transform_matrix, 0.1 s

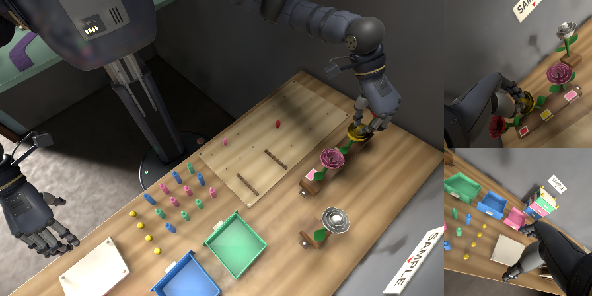R 430 -310 214, 0 0 -100, 100 0 0, 96, tips 15 -12 123, 21 106 124, 4 106 125, -13 107 122, -28 104 102. L 629 433 208, 0 0 -100, -100 0 0, 7, tips 15 -35 125, 24 -57 125, 7 -57 126, -10 -41 59, -22 -41 54. Base. Camera 772 -32 742, -48 21 -85, 54 84 -10
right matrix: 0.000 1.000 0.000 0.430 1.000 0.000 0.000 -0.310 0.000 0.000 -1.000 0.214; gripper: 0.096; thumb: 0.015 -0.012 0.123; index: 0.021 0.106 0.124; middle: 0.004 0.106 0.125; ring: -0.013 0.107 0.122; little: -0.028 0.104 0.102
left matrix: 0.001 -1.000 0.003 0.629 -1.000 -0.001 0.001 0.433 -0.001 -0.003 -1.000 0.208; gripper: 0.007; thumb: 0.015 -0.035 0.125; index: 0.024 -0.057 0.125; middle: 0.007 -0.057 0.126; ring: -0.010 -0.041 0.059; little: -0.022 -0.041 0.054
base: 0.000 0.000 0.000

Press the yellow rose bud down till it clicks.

left matrix: 0.001 -1.000 0.003 0.629 -1.000 -0.001 0.000 0.433 0.000 -0.003 -1.000 0.205; gripper: 0.000; thumb: 0.015 -0.042 0.123; index: 0.023 -0.055 0.125; middle: 0.006 -0.054 0.124; little: -0.021 -0.041 0.053
